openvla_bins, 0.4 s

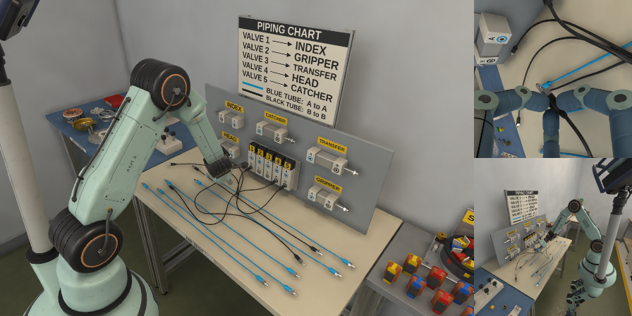R -59 65 1192, 0 19 98, -32 93 -18, 10, tips 0 -13 132, 12 6 132, -12 4 132. Base. Camera 799, 0 -84 -55

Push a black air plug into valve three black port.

190 141 110 132 167 170 0 128 128 128 128 128 128 128 128 128 128 128 128
